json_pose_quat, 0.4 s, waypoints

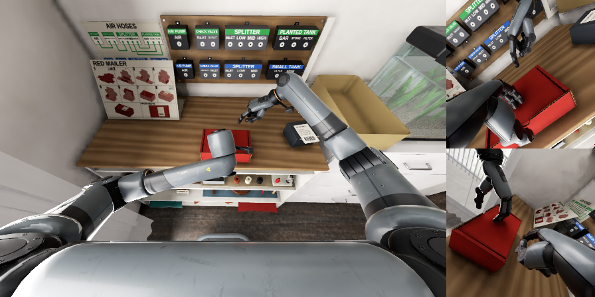R 631 -140 918, 2 8 -100, 12 99 8, 0, tips 35 77 95, 30 110 121, 6 40 65, -13 38 59. L 491 -16 890, 2 0 -100, -100 4 -2, 54, tips 17 -12 124, 27 -82 125, 6 -82 125, -16 -82 121. Base. Head 0 55. Camera 123 0 1424, 57 0 -82, 0 -100 0
{"right": {"position": [0.631, -0.140, 0.918], "rotation": [0.007, 0.058, 0.998, 0.039], "gripper": 0.000, "thumb": [0.035, 0.077, 0.095], "index": [0.030, 0.110, 0.121], "middle": [0.006, 0.040, 0.065], "ring": [-0.013, 0.038, 0.059]}, "left": {"position": [0.491, -0.016, 0.890], "rotation": [0.009, -0.694, 0.720, -0.008], "gripper": 0.054, "thumb": [0.017, -0.012, 0.124], "index": [0.027, -0.082, 0.125], "middle": [0.006, -0.082, 0.125], "ring": [-0.016, -0.082, 0.121]}, "base": [0.000, 0.000, 0.000], "head": [-0.002, 0.961]}

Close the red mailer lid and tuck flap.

{"right": {"position": [0.611, -0.189, 0.928], "rotation": [0.009, 0.108, 0.992, 0.066], "thumb": [0.036, 0.077, 0.094], "index": [0.030, 0.109, 0.121], "middle": [0.006, 0.040, 0.064], "ring": [-0.013, 0.038, 0.060]}, "left": {"position": [0.488, -0.016, 0.903], "rotation": [0.006, -0.668, 0.745, -0.006], "thumb": [0.017, -0.011, 0.124], "index": [0.027, -0.081, 0.125], "middle": [0.006, -0.081, 0.124], "ring": [-0.015, -0.082, 0.121]}}
